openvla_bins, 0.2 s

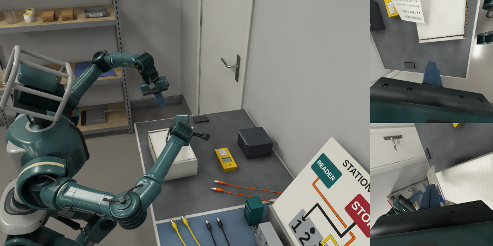R -6 18 1304, 2 -8 100, 0 100 8, 0. L -97 -80 1456, 31 79 53, -95 21 24, 0. Base. Camera 1796, 0 -82 -57

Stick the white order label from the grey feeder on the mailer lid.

111 133 124 128 104 112 1 128 128 128 128 128 128 0 128 128 128
